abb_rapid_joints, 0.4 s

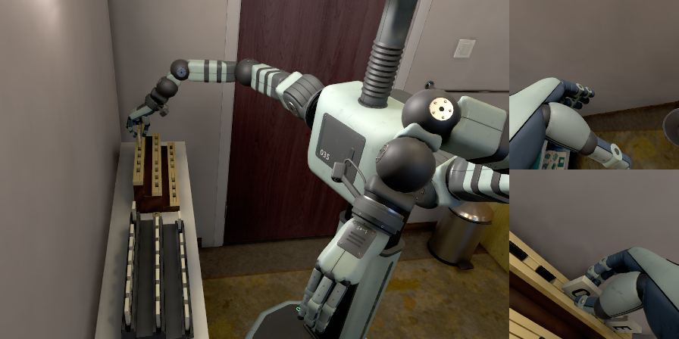R joints 147 98 35 75 51 10 -89, 417 -650 162, 1 -1 -100, 90 -44 1, 16, tips 12 25 105, 20 54 105, 6 54 105, -8 34 53. L joints 164 54 46 111 79 -9 -27, 461 341 434, 0 0 -100, -96 -29 0, 81, tips 13 10 103, 18 -89 104, 3 -89 105, -11 -90 102. Torso joints 802. Base. Camera 767 573 862, -48 -68 -55, -85 52 10
T_ROB_R: MoveAbsJ [146.7,98.1,34.8,75.3,51.4,9.9,-88.7], vmax, fine, tool0;
T_ROB_R: g_MoveTo 16.1;
T_ROB_R: Set_thumb [12.3,24.8,104.5];
T_ROB_R: Set_index [19.9,53.5,105.2];
T_ROB_R: Set_middle [5.8,53.6,105.2];
T_ROB_R: Set_ring [-8.4,34.0,52.7];
T_ROB_L: MoveAbsJ [163.7,54.2,46.1,110.8,79.4,-9.1,-27.2], vmax, fine, tool0;
T_ROB_L: g_MoveTo 80.6;
T_ROB_L: Set_thumb [12.6,10.3,103.3];
T_ROB_L: Set_index [17.7,-89.0,104.3];
T_ROB_L: Set_middle [3.4,-89.5,105.3];
T_ROB_L: Set_ring [-10.6,-90.1,102.1];
Set_torso [802.2];
Set_base [0.0,0.0,0.0];

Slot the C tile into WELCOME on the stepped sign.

T_ROB_R: MoveAbsJ [147.8,98.8,40.0,81.6,58.1,14.8,-84.9], vmax, fine, tool0;
T_ROB_R: g_MoveTo 19.5;
T_ROB_R: Set_thumb [12.4,23.1,104.4];
T_ROB_R: Set_index [19.9,55.6,105.3];
T_ROB_R: Set_middle [5.8,55.6,105.2];
T_ROB_R: Set_ring [-8.4,33.8,55.4];
